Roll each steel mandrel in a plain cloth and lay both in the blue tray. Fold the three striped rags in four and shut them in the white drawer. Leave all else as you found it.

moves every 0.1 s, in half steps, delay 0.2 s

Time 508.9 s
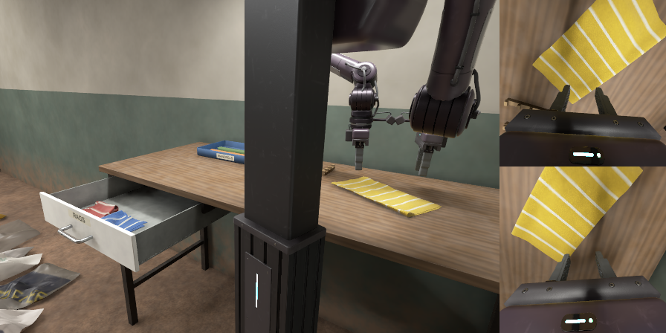C517 R633569462495600502526500597048e592513385 L591569475505600499474501403048e537469520

R477506515500470500500 L503508471500470500503
R478506513500470500500 L500506472500470500500
R476508512500468500500 L500506472501470498500
R475506514500468500500 L500506472501468498500
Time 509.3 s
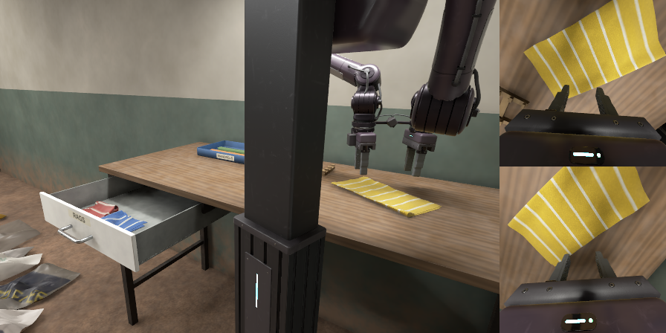C517 R628570465495600500502500600048e593512387 L591571469505600500498500400051e540473517

R477506515500470500500 L501508470500468500500
R478508513502470501500 L502510473500470500500
R479512511502472501500 L502512477500472500500
R482518508500474500500 L507518483500474500500e512514485
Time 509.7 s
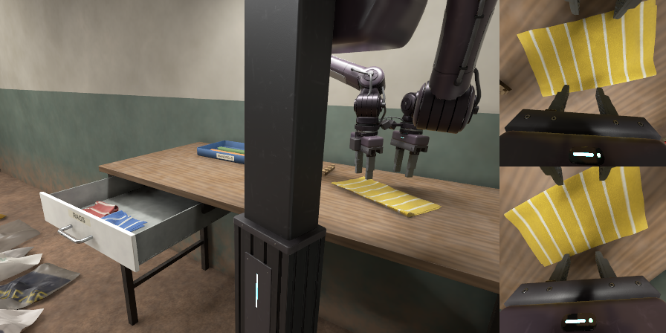C517 R623572469495600499478500598048e595511389 L592572463505600502522501402051e542478513

R483524504500476500500 L511522487500478500500
R488526504500482500500 L510526491500482500500
R490526503500488500500 L507528494501486498500
R494526500500492500500 L503526497
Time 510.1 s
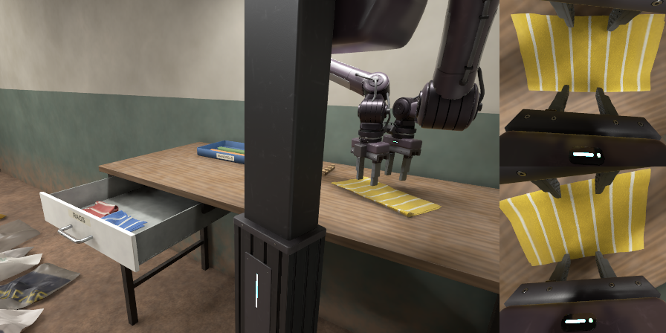C517 R619577471495600498460500592048e598511390 L594577460505600503540501408051e544481510

R496524499 L501522498500498500500
R499516497 L501516498
R499510497 L499510497
L498506499
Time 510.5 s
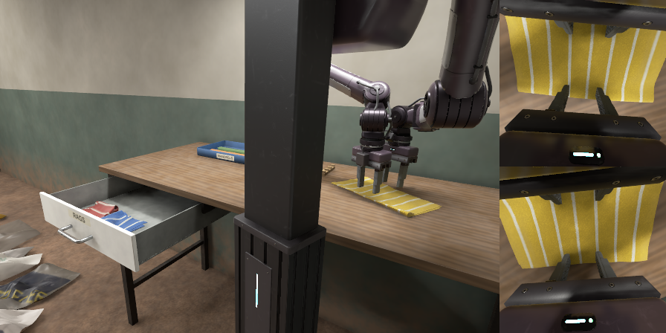C517 R618583471496600497455501590048e601510390 L595583460505600503544500410051e544483508

hold
hold
L499498497
R498500499
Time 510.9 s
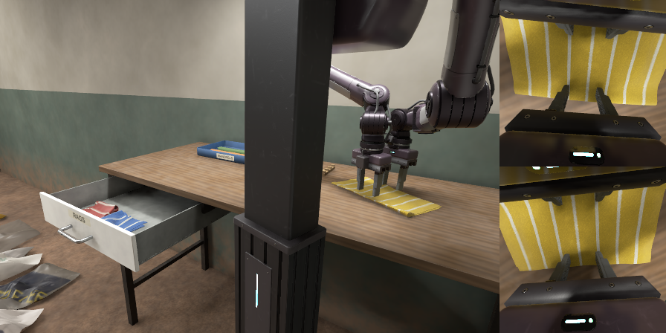C517 R618584471496600497456500590048e602510390 L595584460505600503544500410051e544484508

R498508499 L499504497
R498516499 L499510497
R499520497 L499510497
R501518498502500501500 L501508496
R500516496
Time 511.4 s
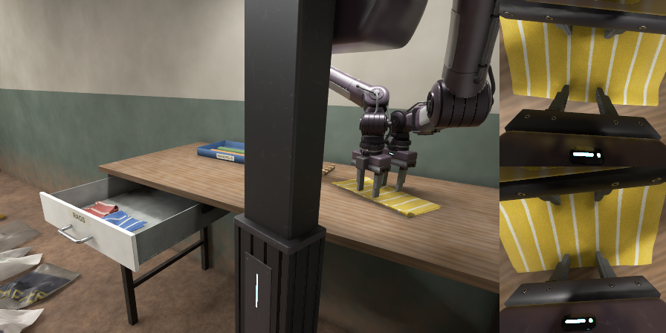C517 R618586471496600497456500590048e603510391 L594585460505600503544500410051e544484507

R498516495 L499502497498500499497
R500514496
R500510496 L501502503
R500508496 L502502501500500500509
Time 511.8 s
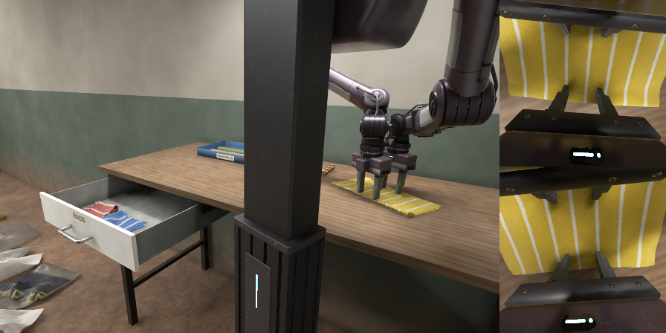C517 R618587472496600498455500590048e604509391 L594586459505600502544500410051e544485507

L500502500
R500506496
L500502500
R500506496499500502500
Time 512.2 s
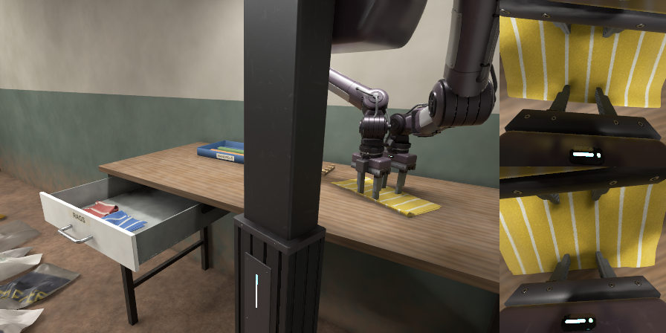C517 R618587472496600498456500590048e604510391 L595587459505600502544500410050e544485507

hold
L500504500
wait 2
R500506496500500500497 L500502500501500498496
L500504500
hold
